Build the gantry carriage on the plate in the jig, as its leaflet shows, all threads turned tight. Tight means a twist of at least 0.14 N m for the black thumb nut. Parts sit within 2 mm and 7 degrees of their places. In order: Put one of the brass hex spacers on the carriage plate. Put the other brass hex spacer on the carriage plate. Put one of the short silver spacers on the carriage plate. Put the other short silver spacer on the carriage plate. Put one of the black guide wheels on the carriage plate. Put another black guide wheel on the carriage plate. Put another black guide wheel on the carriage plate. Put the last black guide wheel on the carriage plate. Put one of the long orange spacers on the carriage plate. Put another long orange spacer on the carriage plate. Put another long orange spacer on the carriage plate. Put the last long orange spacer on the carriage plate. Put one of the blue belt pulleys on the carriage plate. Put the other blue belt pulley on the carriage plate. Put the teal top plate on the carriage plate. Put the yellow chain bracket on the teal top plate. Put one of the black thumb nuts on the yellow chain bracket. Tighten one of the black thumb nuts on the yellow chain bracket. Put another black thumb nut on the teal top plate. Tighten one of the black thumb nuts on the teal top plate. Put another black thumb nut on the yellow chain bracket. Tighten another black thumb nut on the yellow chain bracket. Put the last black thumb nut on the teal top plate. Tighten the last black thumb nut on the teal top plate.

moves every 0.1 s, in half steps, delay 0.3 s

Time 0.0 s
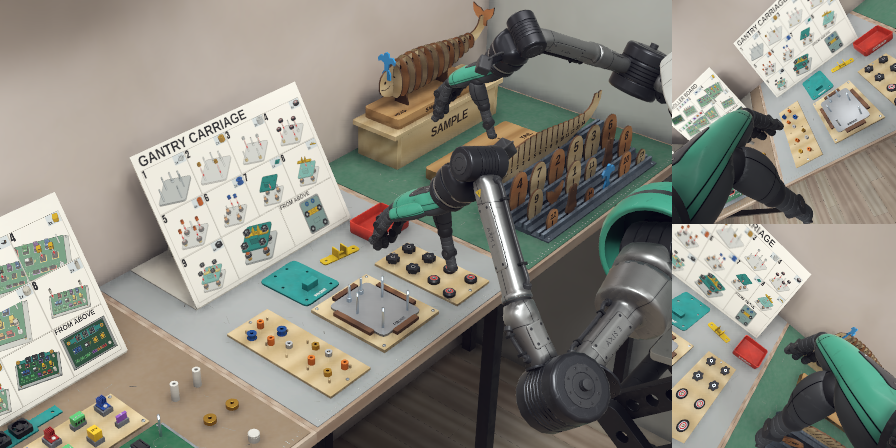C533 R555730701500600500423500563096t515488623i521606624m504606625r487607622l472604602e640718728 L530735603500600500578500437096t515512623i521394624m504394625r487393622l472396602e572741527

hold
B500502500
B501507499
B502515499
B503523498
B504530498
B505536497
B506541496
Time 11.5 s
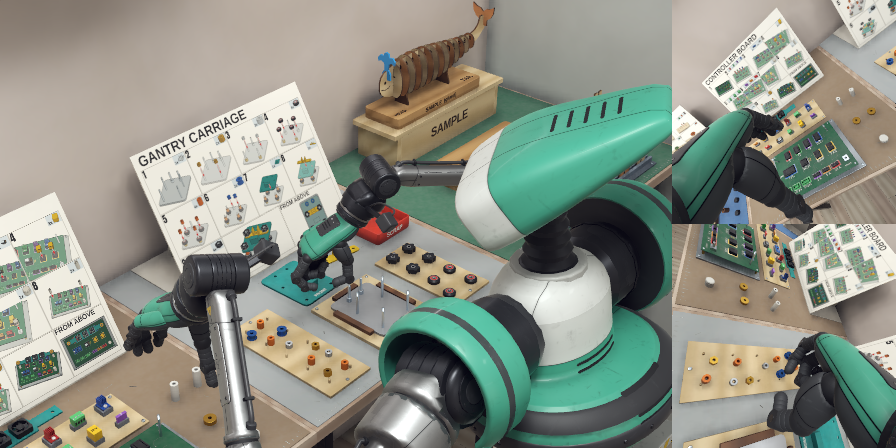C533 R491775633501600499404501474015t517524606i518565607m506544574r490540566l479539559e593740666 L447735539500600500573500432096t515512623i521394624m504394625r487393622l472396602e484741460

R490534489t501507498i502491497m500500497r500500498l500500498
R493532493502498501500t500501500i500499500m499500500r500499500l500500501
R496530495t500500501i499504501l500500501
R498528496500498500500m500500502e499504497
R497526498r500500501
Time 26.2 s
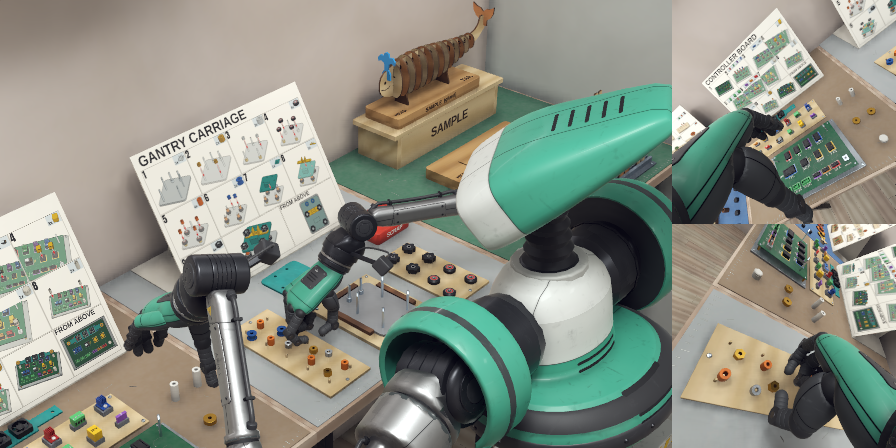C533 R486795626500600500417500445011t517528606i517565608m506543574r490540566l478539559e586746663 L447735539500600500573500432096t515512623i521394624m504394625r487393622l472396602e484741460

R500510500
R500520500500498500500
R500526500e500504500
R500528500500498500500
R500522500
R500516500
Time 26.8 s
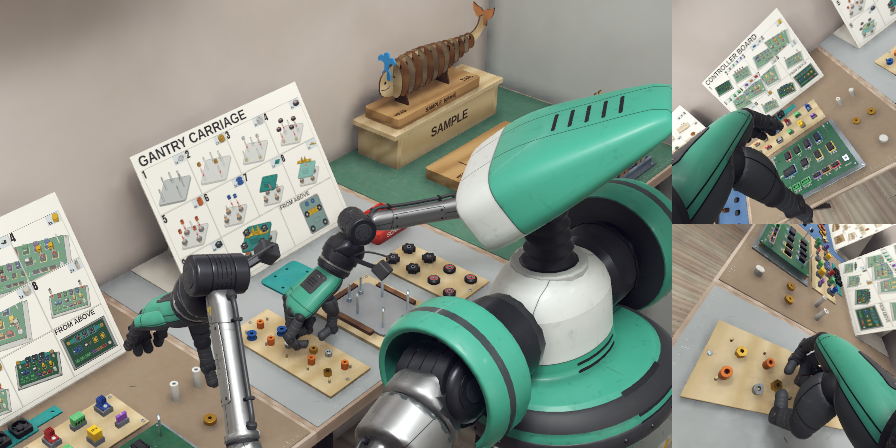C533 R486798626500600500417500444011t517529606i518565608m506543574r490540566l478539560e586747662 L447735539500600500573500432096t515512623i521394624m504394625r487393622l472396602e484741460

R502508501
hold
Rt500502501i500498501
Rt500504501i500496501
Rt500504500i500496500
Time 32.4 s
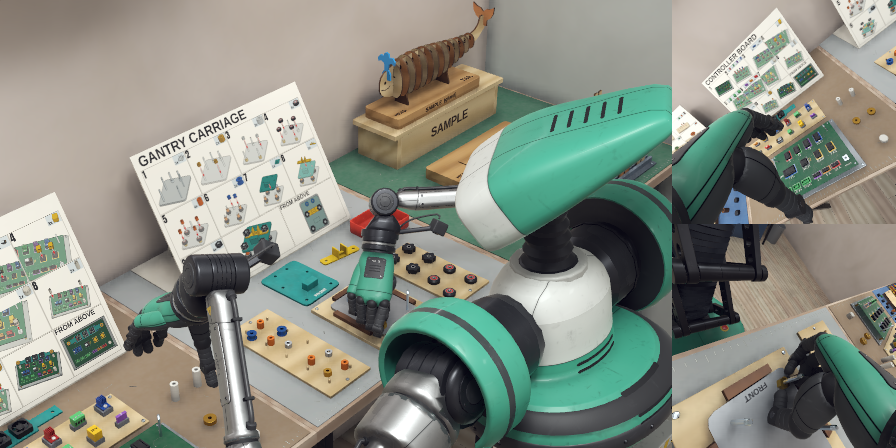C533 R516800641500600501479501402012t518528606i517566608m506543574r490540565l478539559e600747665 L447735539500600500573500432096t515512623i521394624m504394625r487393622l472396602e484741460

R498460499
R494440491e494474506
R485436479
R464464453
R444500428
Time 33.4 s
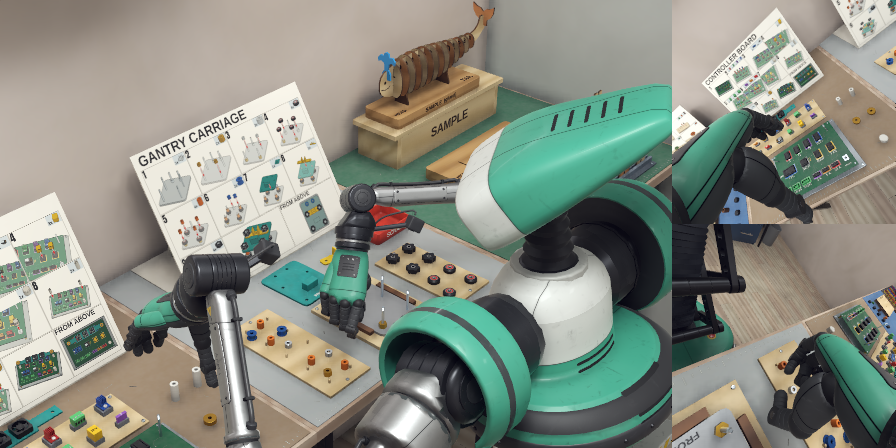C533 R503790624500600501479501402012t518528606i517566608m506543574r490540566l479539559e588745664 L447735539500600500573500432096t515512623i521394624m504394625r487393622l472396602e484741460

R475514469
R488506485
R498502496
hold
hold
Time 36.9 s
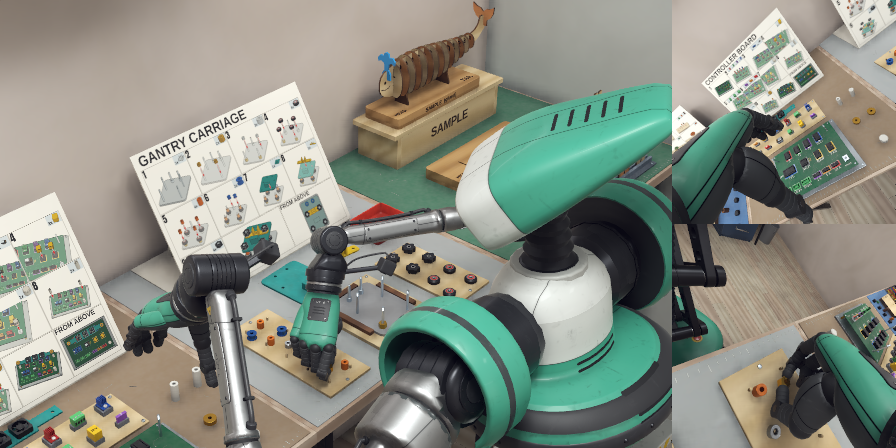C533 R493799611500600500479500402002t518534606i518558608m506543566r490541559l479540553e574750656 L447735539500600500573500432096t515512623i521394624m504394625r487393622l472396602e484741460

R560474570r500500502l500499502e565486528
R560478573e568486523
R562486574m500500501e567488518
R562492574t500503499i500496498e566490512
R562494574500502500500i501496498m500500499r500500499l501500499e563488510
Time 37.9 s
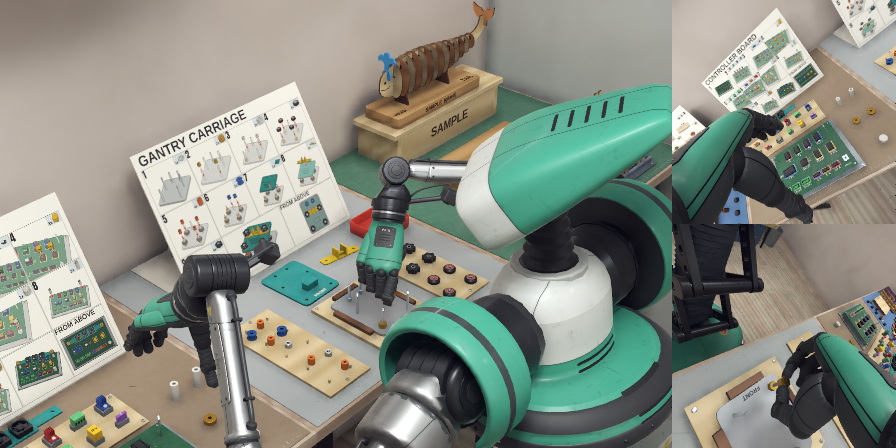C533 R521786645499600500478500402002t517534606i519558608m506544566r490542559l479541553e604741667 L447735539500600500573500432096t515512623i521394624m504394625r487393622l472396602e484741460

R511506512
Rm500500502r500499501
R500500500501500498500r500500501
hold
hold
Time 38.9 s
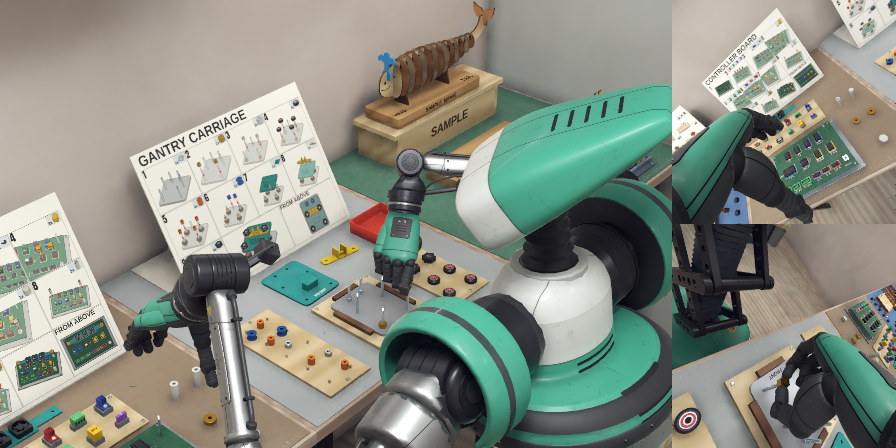C533 R527788653500600501478501402003t518534607i518558608m507544568r490541560l478540554e611741667 L447735539500600500573500432096t515512623i521394624m504394625r487393622l472396602e484741460

R500540500
R500536500
R500526500t500502499i501498499e498502499
R500514500t500501500i500499500
Rt500499500i500501500
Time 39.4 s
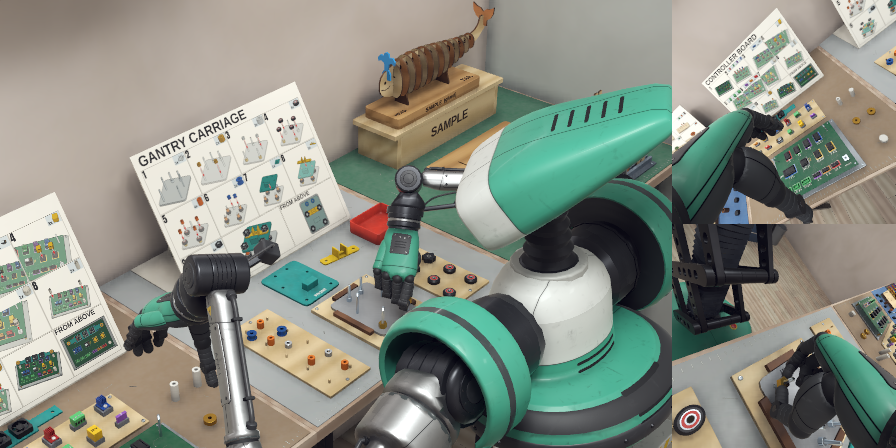C533 R527797653500600501478501402003t518533607i518558608m507544568r490541560l478540554e611744666 L447735539500600500573500432096t515512623i521394624m504394625r487393622l472396602e484741460

Rt500498500
Rt500498500i500502500
Rt500497500i499503500
Rt500496500i499506500m500500501r500500501l500500501
Rm500499503r500500502l500499502
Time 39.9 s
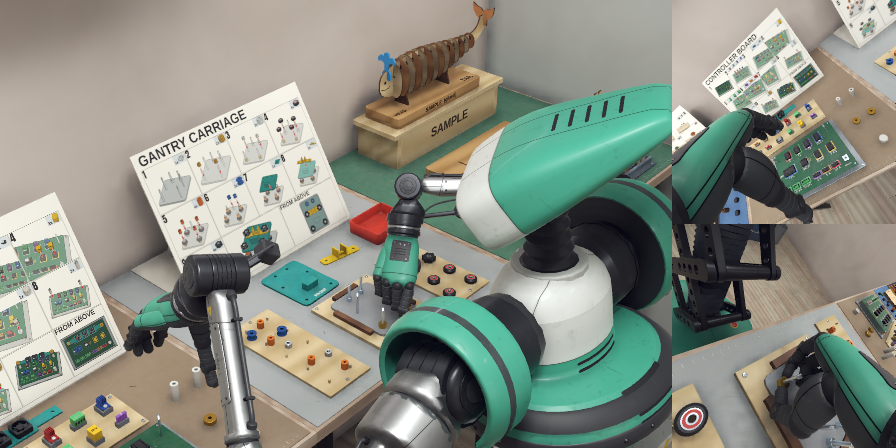C533 R527800653500600501478501402005t518532607i518559608m507544568r490541560l478540554e610744666 L447735539500600500573500432096t515512623i521394624m504394625r487393622l472396602e484741460

Rm500499504l500499504
Rm500500504r500500502
Rt499500500m500500503r500500502
Rr500500502l501500502
Rt499500499r500500502
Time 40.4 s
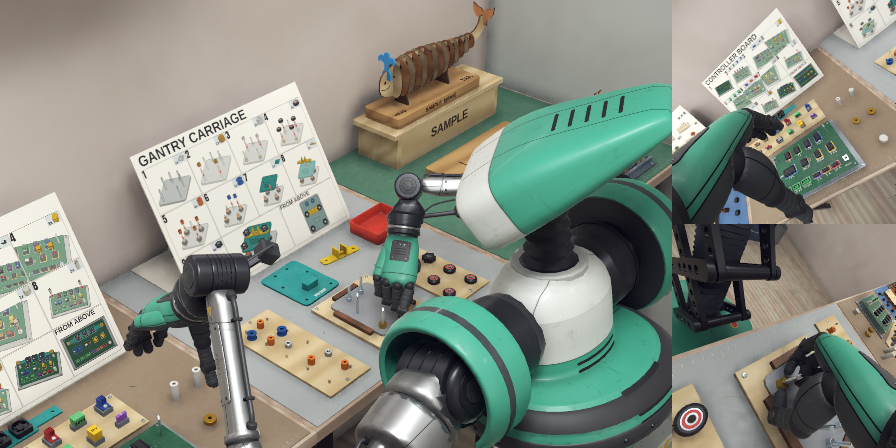C533 R527800653500600501478501402011t518528607i517565608m507543571r490541562l478539557e610744666 L447735539500600500573500432096t515512623i521394624m504394625r487393622l472396602e484741460

hold
Rr500499501
R501496498r500499501
R501480498
R498460499
R492442495498502499500
R483434486500506500500
R466456471500528500500
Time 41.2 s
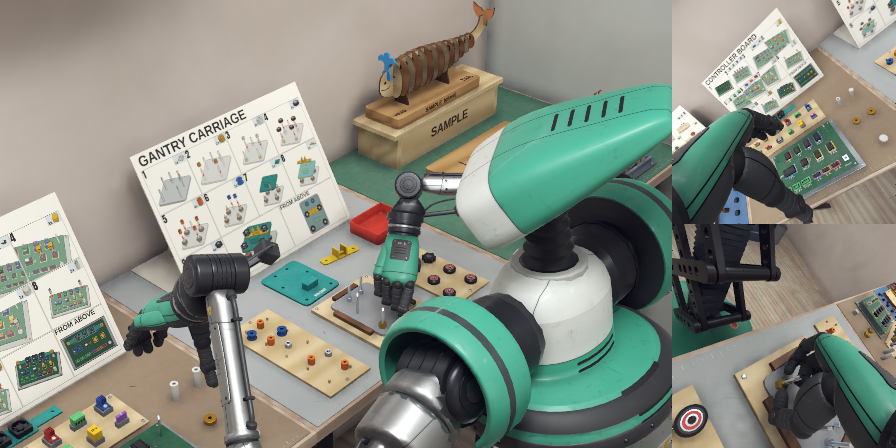C533 R528798653500600501478501402011t517528606i517566608m507543574r490540566l479539560e611743666 L447735539500600500573500432096t515512623i521394624m504394625r487393622l472396602e484741460

R452482459500550500500
R452500457500560500500e506496502
R452504459500564500500e509494501
R454506461499564502500e504498501
R454506461501564503500
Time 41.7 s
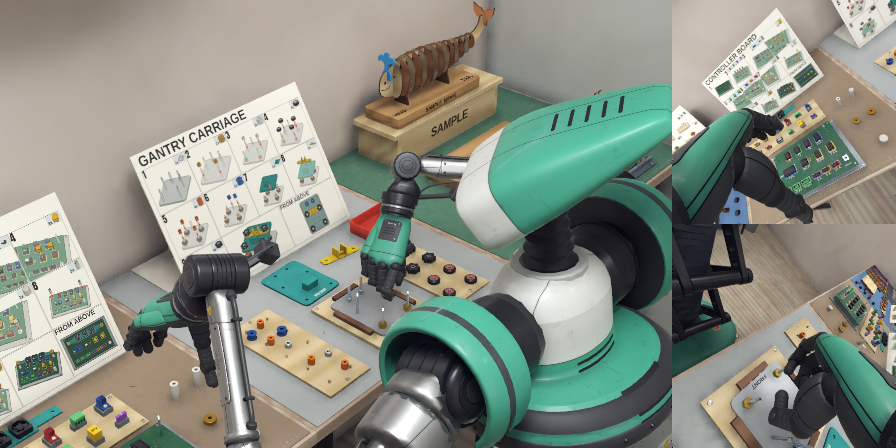C533 R521786647500600501459501409011t517528606i517566608m507543574r490540566l479539560e610741667 L447735539500600500573500432096t515512623i521394624m504394625r487393622l472396602e484741460

R456510462501564503500
R454510461501564503500
R454512461500564500500
R454512461500564500500
R454516461501562503500
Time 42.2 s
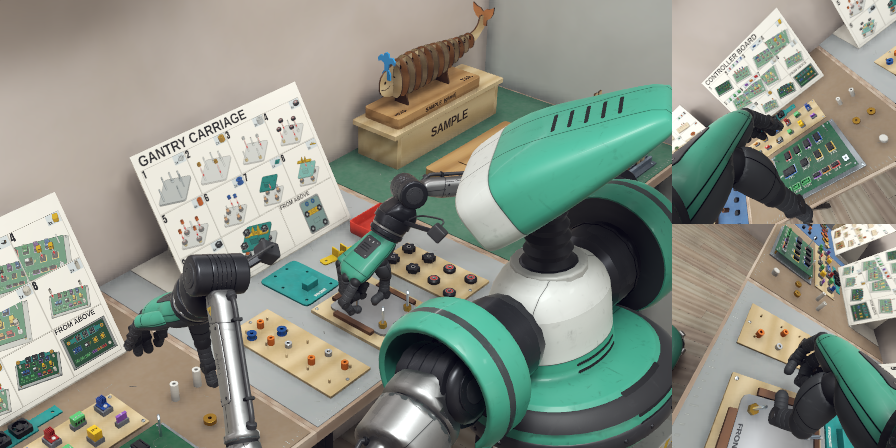C533 R508788637500600500415501447011t517528606i517566608m507543574r490540566l479539560e609740667 L447735539500600500573500432096t515512623i521394624m504394625r487393622l472396602e484741460

R457520463501554503500
R466524471502536501500
R479522481502518501500
R491514492
hold
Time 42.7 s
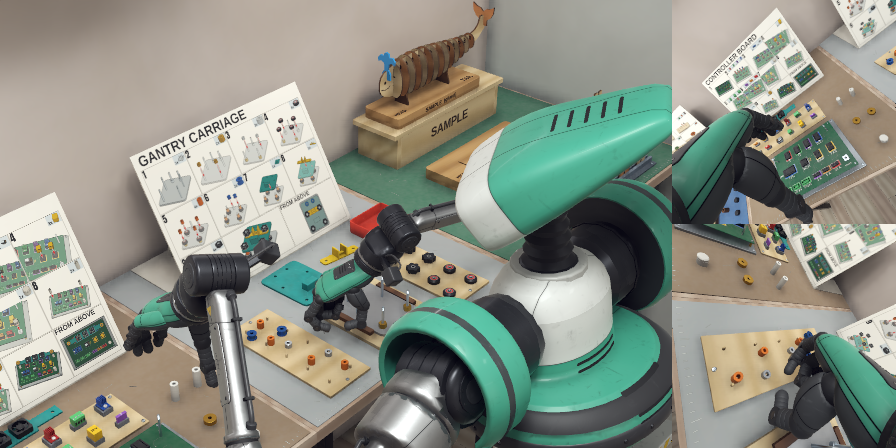C533 R496792626500600499400500500011t517528606i517566608m507543574r490540566l479539560e596745665 L447735539500600500573500432096t515512623i521394624m504394625r487393622l472396602e484741460

hold
hold
R500510500
R500520500
R500526500
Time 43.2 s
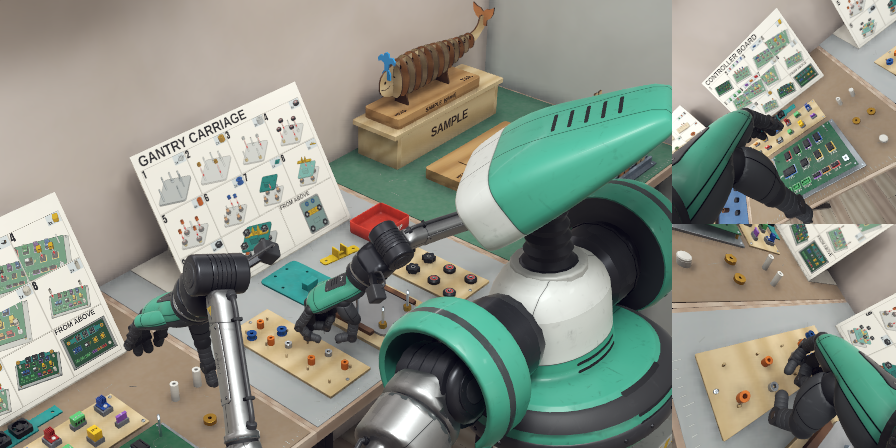C533 R493795624500600500400500508011t517528606i517566608m507543574r490540566l479539560e592748664 L447735539500600500573500432096t515512623i521394624m504394625r487393622l472396602e484741460

R500528500e499504497
R500524500
R501516498
R503510499
R502504501501500498500t501500501
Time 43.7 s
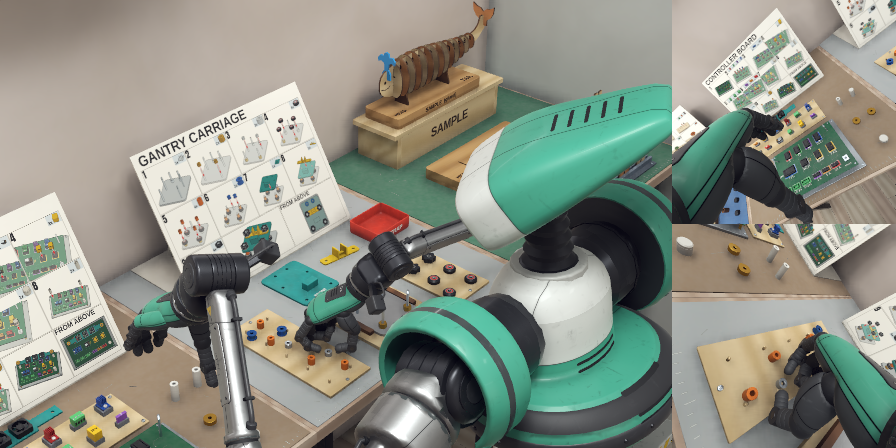C533 R493801624500600500400500508011t517528606i517566608m507543574r490540566l479539560e592749663 L447735539500600500573500432096t515512623i521394624m504394625r487393622l472396602e484741460

hold
Rt500502500i500498500
Rt500505500i500496501
hold
Ri500496501
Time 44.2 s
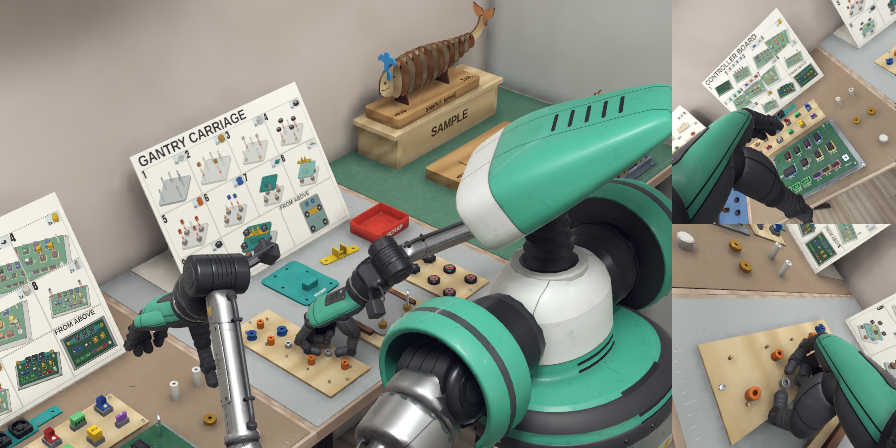C533 R493802624500600500400500508011t517528606i518565607m507543574r490540566l479539560e592750663 L447735538500600500573500432096t515512623i521394624m504394625r487393622l472396602e484741460

R503504499t500502500i500495500
Rt500499500
Rt500497500i500495501
Rt500499499i500499500
Rt500503499i500498499m500500499r500500498l500500498
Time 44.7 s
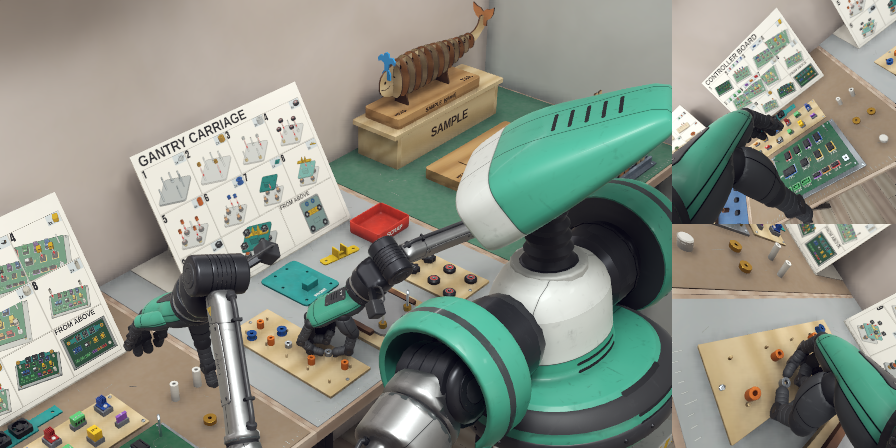C533 R493802624500600500400500508003t517533607i518560607m507543574r490540566l479539560e592750663 L447735538500600500573500432096t515512623i521394624m504394625r487393622l472396602e484741460

Rt501504498m500500497r500500497
Rt501504499i501497499r500500497l501500497
Rm500500497r500500497
Rm500500497r500500497l501501497
Rt500503499m500500497r500500497
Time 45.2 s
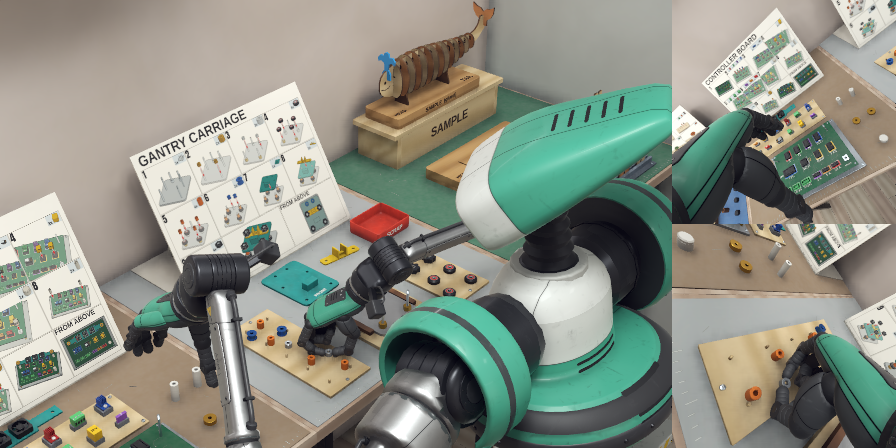C533 R493802624500600500400500508002t518533606i518558607m507543572r490540563l479539558e592750663 L447735539500600500573500432096t515512623i521394624m504394625r487393622l472396602e484741460

Rm500500497r500500497l500500498
R502502501m500500497r500501498l500500498
R502490501
R503476502500502500500
R508456513500508500500i500496499m500501499r499501499l500501499
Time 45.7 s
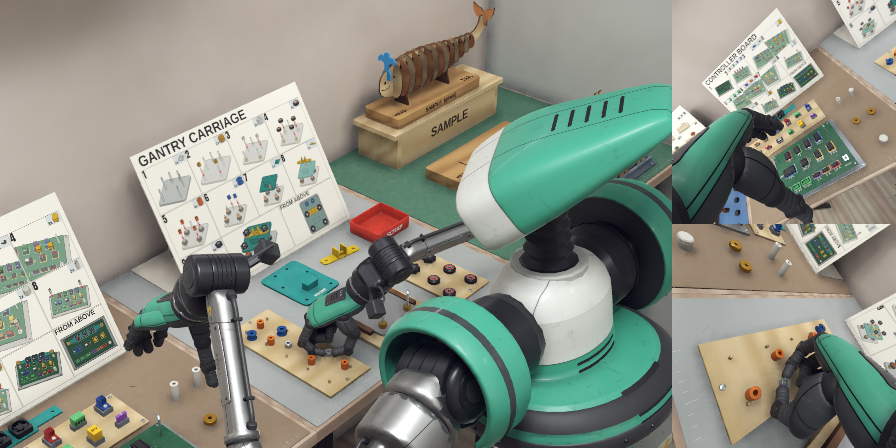C533 R493802624500600500400500508002t518534606i519558607m507543567r490540559l479540554e592750663 L447735539500600500573500432096t515512623i521394624m504394625r487393622l472396602e484741460

R517444525500518500500t500501500i500497499m500501500r499501500l500501500
R530448548500536500500m500501501r500501501l500500501
R541460569500552500500m500500502r500500502
R547472581501558498500e541482510
R551482583501560498500t500502499e541482507
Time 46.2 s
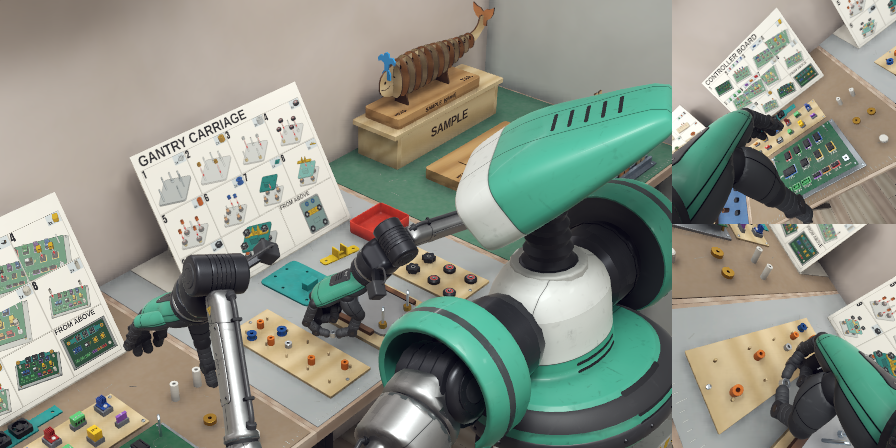C533 R496792628500600500402500518002t518534606i519558608m507544565r490542558l479541553e594747664 L447735538500600500573500432096t515512623i521394624m504394625r487393622l472396602e484741460

R551488583500560500500t500503499i501496499e540488505
R551492583500560500500t500504498i501496498r500500499e532488502
R546496575501552498500m500500499l500501499
R540498567501542498500i500496498m500500498r500501498
R529504550501526498500
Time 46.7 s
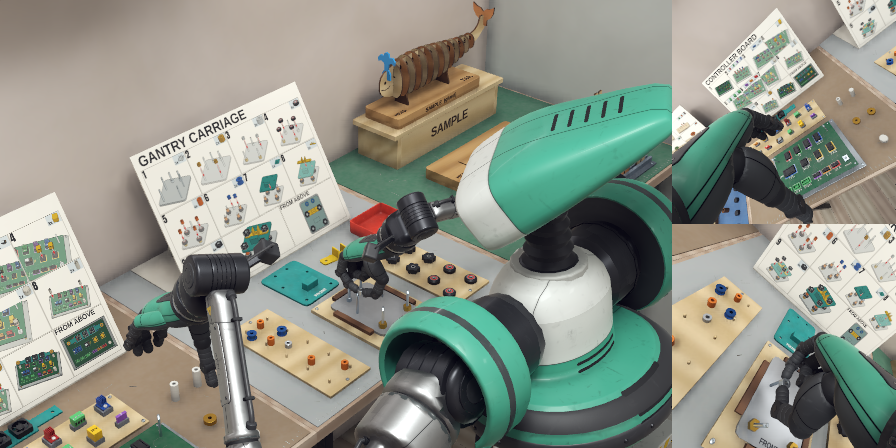C533 R509787650499600500426500567002t518534606i519557608m507544567r490541560l478540554e606742667 L447735539500600500573500432096t515512623i521394624m504394625r487393622l472396602e484741460

R519508534t500503499i500497499
R511506517m500500501r500500501l501500501
Rm500500502r500499502
Rl501499501
Rm500500502l500499501
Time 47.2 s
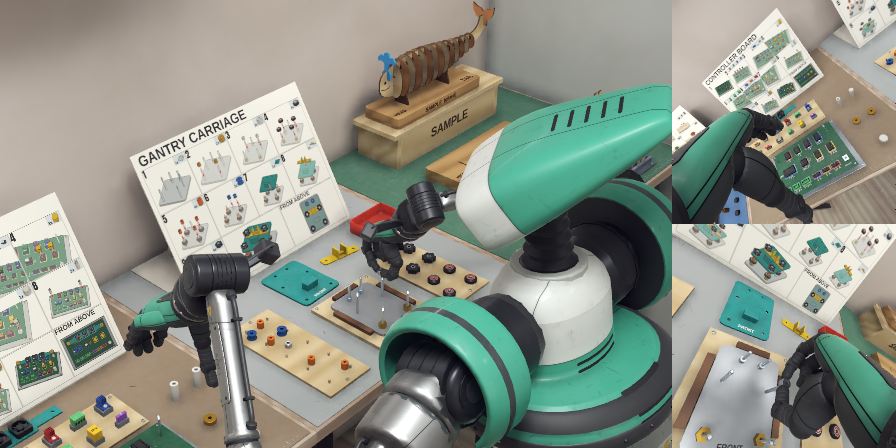C533 R517787664500600500445500584002t517534606i518557608m507544565r490542558l478541553e613741667 L447735539500600500573500432096t515512623i521394624m504394625r487393622l472396602e484741460

hold
R500500500500502500500
R500502500
R500508500
R500516500
R500526500
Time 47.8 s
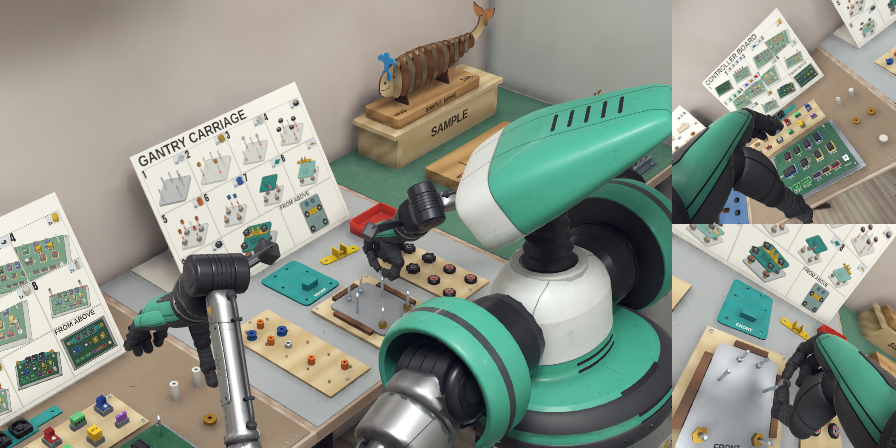C533 R517787664500600500446500584002t517534606i518557608m507544568r490541560l478540554e614741667 L447735539500600500573500432096t515512623i521394624m504394625r487393622l472396602e484741460

R500534500
R502540501
R502540501
R500532500
R500520500t500501499i500498499
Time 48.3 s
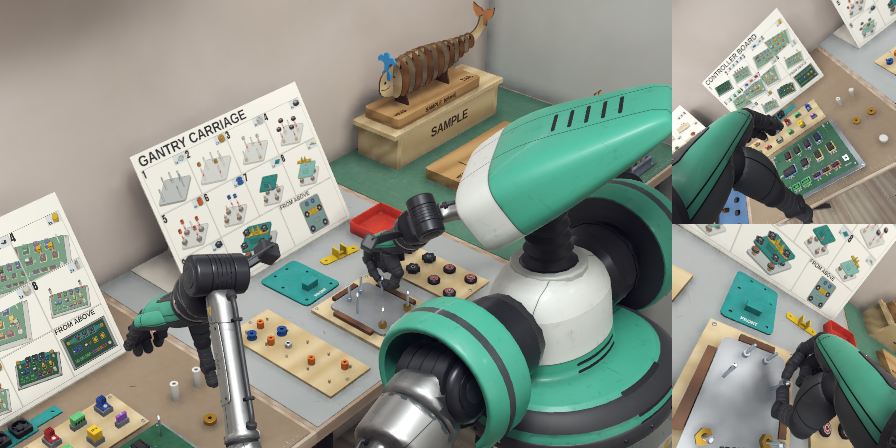C533 R517794664500600500446500584002t517534606i518557608m507544568r490541560l478540554e613743666 L447735539500600500573500432096t515512623i521394624m504394625r487393622l472396602e484741460

Rt500501500i500499500
R500502500t500499500i500501500
Rt500498500i500502500
Rt500497501i500503500
Rt500496501i499503500
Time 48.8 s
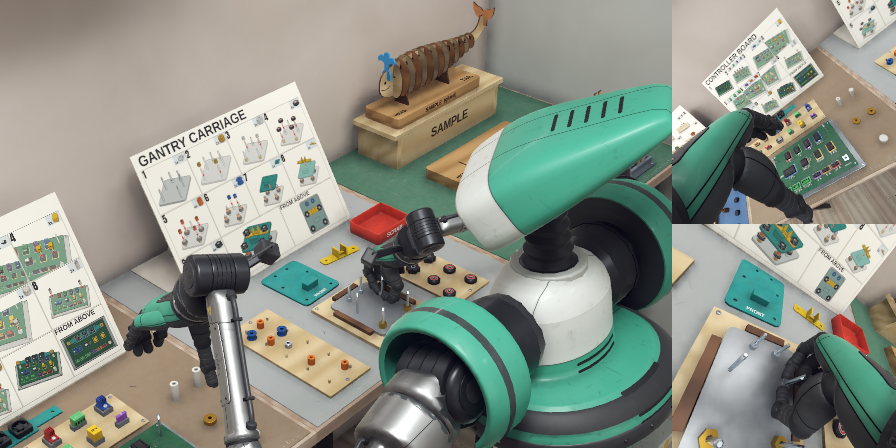C533 R517800664500600500446500584003t517533607i518558608m507544568r490541560l478540554e614746665 L447735539500600500573500432096t515512623i521394624m504394625r487393622l472396602e484741460

Rt500495500i499508499m500500502r500500502l500500502
Rt500497499i499508499m500500504l501499503
Rt500500499i499504500m500500505r500500502
Rr500500502l501499502
Ri500498500r500500502l500500502
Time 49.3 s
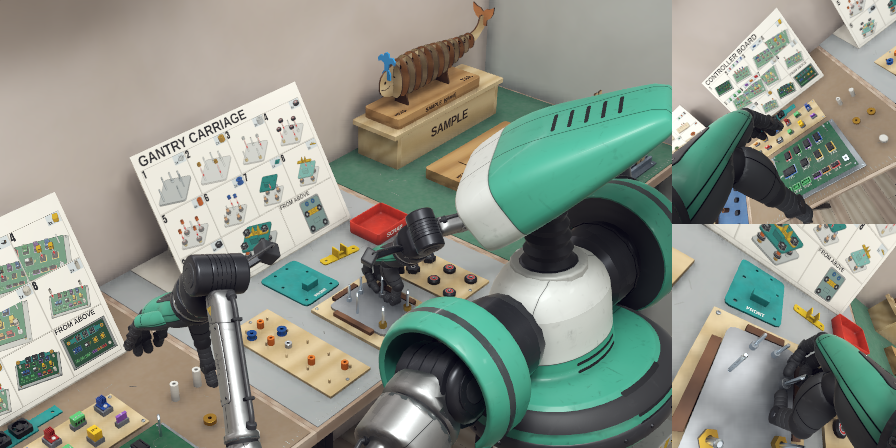C533 R517800664500600500446500584012t517528607i518564608m507544569r490541561l478540556e614746665 L447735539500600500573500432096t515512623i521394624m504394625r487393622l472396602e484741460

Rm500500501r500500502
Rr500500502
Rl500500501
Rr500499501
R500488500
R500468500
R497446498500498500500e498478506
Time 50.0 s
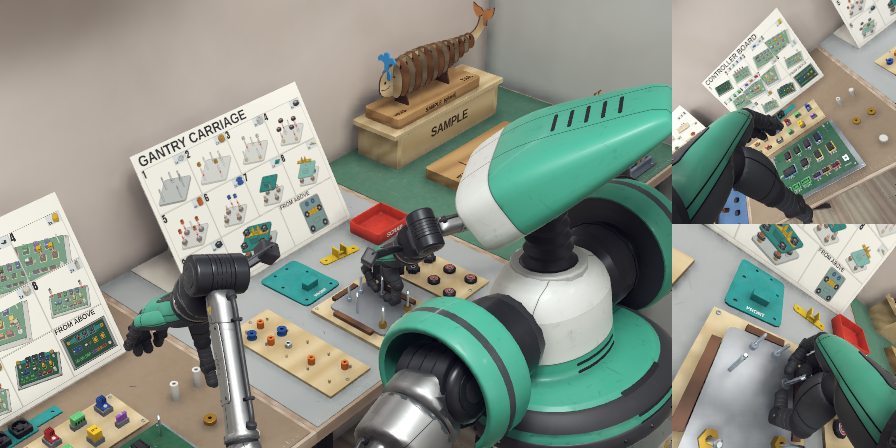C533 R517800664500600500446500584011t517529606i517565608m507544574r490541565l478539559e614746665 L447735539500600500573500432096t515512623i521394624m504394625r487393622l472396602e484741460

R491430492500496500500e490474508
R475436479500482500500e481480507
R457466463500460500500e476490504
R447492456500442500500
R448504459500436500500
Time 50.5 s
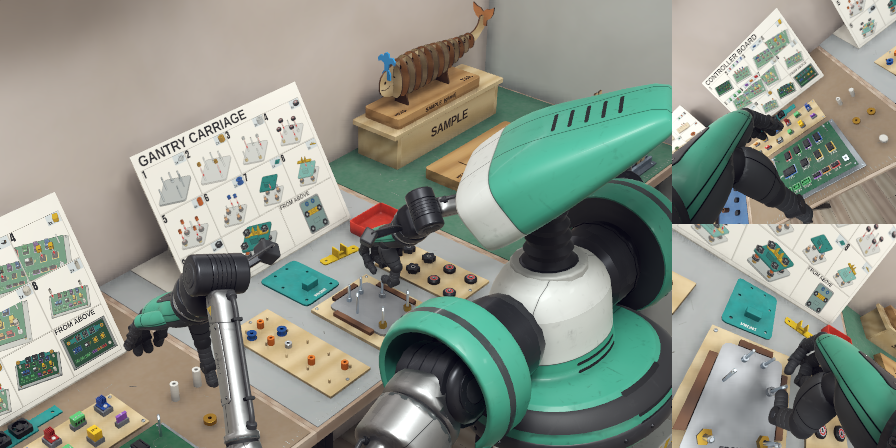C533 R516788663500600500443500582011t517529606i517565608m507544574r490540566l478539560e613742667 L447735539500600500573500432096t515512623i521394624m504394625r487393622l472396602e484741460

R451508461500436500500
R453510462499436502500
R453512462499434502500
R453514462499434502500
R453514462499436502500
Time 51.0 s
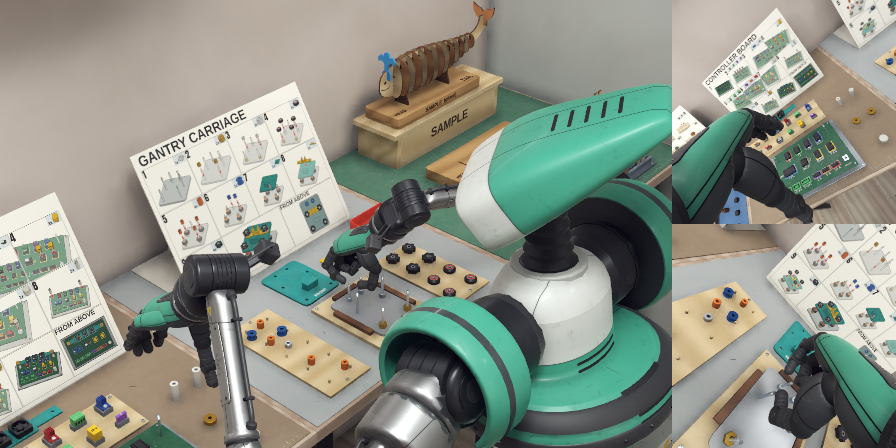C533 R502786652501600501409500541011t517529606i517565608m507544574r490540566l478539560e607741667 L447735539500600500573500432096t515512623i521394624m504394625r487393622l472396602e484741460

R453516462499436502500e451502494
R453516462500436500500
R453514462500436500500
R451514461499438502500
R451516461499440502500
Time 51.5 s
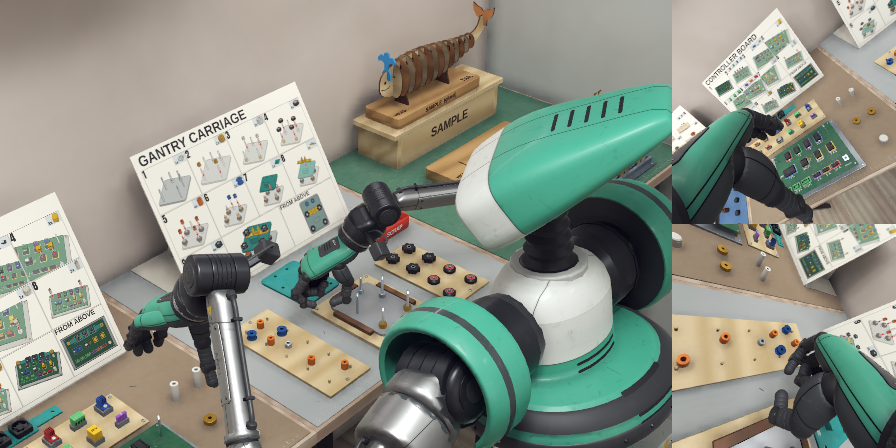C533 R490790641500600501402500482011t517529606i517565608m507544574r490540566l478539560e597743666 L447735539500600500573500432096t515512623i521394624m504394625r487393622l472396602e484741460

R456514464500454500500
R466512471500476500500
R480508482501492503500
R493504493
hold
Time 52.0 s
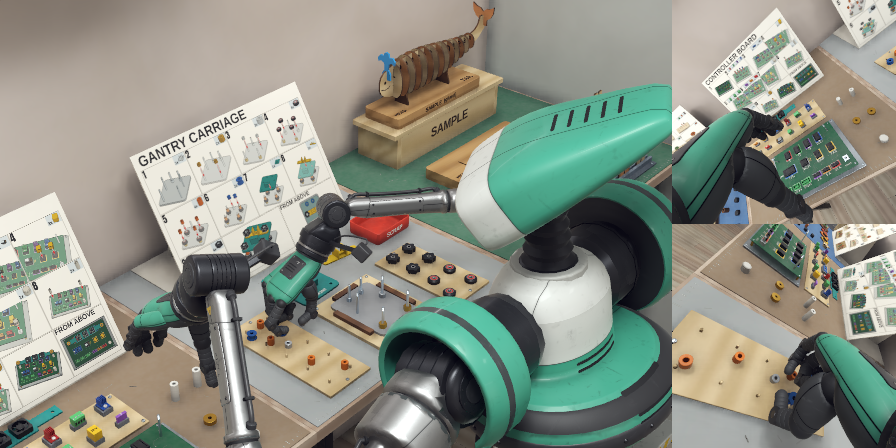C533 R477794631500600500423500437011t517529606i517565608m507544574r490540566l478539560e578746660 L447735539500600500573500432096t515512623i521394624m504394625r487393622l472396602e484741460

R500500500500500500500
hold
hold
R502508501
R502518501
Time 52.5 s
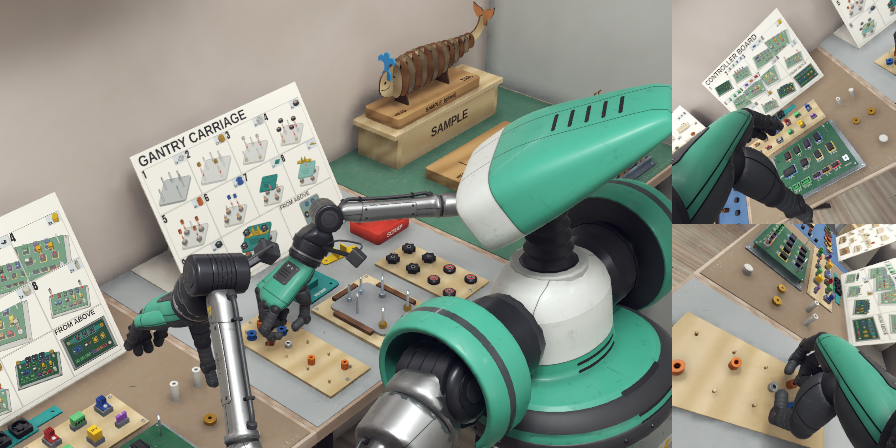C533 R475795630499600500424500435011t517529606i517565608m507544574r490540566l478539560e575747658 L447735539500600500573500432096t515512623i521394624m504394625r487393622l472396602e484741460

R502526501
R500528500
R500524500
R501518498
hold
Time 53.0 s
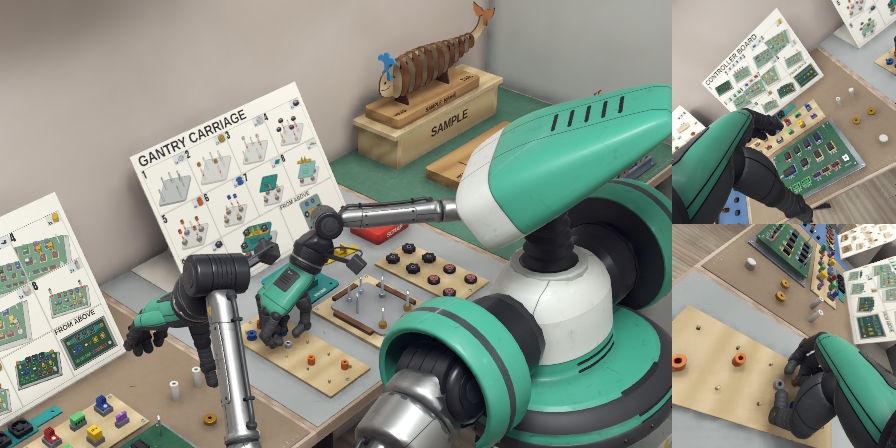C533 R475799630499600500424500435011t517529606i517565608m507544574r490540566l478539560e575749657 L447735539500600500573500432096t515512623i521394624m504394625r487393622l472396602e484741460

R502504501
Rt501503500i500498501
Rt500505500i500496501
hold
R502504501t500503500i500496500
Ri500496500
